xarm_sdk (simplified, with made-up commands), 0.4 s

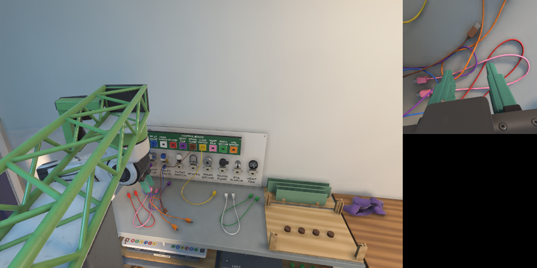R 667 14 156, -2 -34 -94, -98 19 -5, 46. Base. Camera -387 -212 930, 91 -4 -42, -4 -100 0
arm.set_servo_cartesian([667.0, 14.2, 155.5, -177.1, -19.6, -101.8])
arm.set_gripper_position(414)
base.move(0.0, 0.0, 0.0)

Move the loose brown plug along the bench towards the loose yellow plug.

arm.set_servo_cartesian([653.3, -32.7, 123.9, -178.3, -14.1, -132.1])
arm.set_gripper_position(269)
base.move(0.1, 0.0, 0.0)
